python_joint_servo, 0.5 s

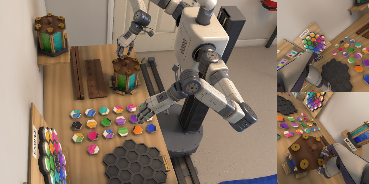R joints 111 35 -99 129 69 -69 75, 439 -25 169, 0 0 -100, 90 44 0, 31, tips 15 24 124, 24 70 125, 6 70 125, -10 41 64, -21 39 59. L joints 86 93 -50 105 92 -89 13, 429 499 308, 0 0 -100, -100 0 0, 96, tips 15 12 123, 21 -106 124, 4 -106 125, -13 -107 122, -28 -104 102. Torso joints 624. Base. Camera 723 1140 1197, -22 -64 -74, -97 21 11
right.servo_j([1.937, 0.605, -1.731, 2.252, 1.210, -1.202, 1.309])
right.gripper.move(0.031)
right.move_thumb(0.015, 0.024, 0.124)
right.move_index(0.024, 0.070, 0.125)
right.move_middle(0.006, 0.070, 0.125)
right.move_ring(-0.010, 0.041, 0.064)
right.move_little(-0.021, 0.039, 0.059)
left.servo_j([1.508, 1.623, -0.875, 1.834, 1.601, -1.551, 0.223])
left.gripper.move(0.096)
left.move_thumb(0.015, 0.012, 0.123)
left.move_index(0.021, -0.106, 0.124)
left.move_middle(0.004, -0.106, 0.125)
left.move_ring(-0.013, -0.107, 0.122)
left.move_little(-0.028, -0.104, 0.102)
torso.move(0.624)
base.move(0.000, 0.000, 0.000)

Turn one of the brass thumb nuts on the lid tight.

right.servo_j([1.889, 0.694, -1.627, 2.195, 1.613, -0.949, 0.420])
right.gripper.move(0.035)
right.move_thumb(0.015, 0.022, 0.124)
right.move_index(0.024, 0.072, 0.125)
right.move_middle(0.006, 0.072, 0.125)
right.move_ring(-0.010, 0.040, 0.065)
left.servo_j([1.507, 1.622, -0.876, 1.831, 1.601, -1.549, 0.221])
